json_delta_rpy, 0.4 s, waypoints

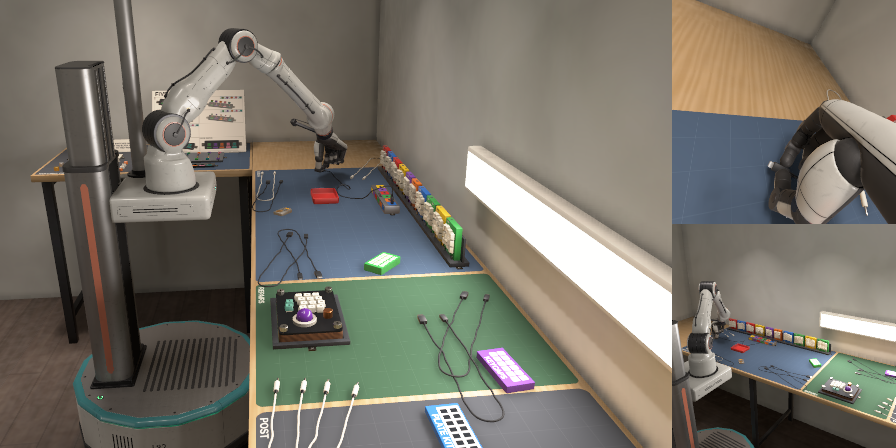R 584 445 20, -13 9 -99, 53 85 1, 0, tips 24 52 154, 26 79 155, 9 62 97, -14 58 86, -30 57 78. Base. Camera 351 -1863 659, 12 93 -35, 99 -12 1

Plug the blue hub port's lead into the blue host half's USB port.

{"arm": {"position": {"x": 0.7, "y": 0.1, "z": 1.1}, "rotation": {"roll": 0.0, "pitch": 0.1, "yaw": 0.0}, "thumb": {"thumb_x": 1.0, "thumb_y": 7.0, "thumb_z": -3.0}, "index": {"index_x": 1.0, "index_y": -6.1, "index_z": -1.9}, "middle": {"middle_x": 0.0, "middle_y": 1.0, "middle_z": -6.7}, "ring": {"ring_x": 0.0, "ring_y": 1.5, "ring_z": -5.4}, "little": {"little_x": -0.5, "little_y": 1.9, "little_z": -5.2}}, "base": {"forward": 0.0, "left": 0.2, "turn_left": 0.0}}
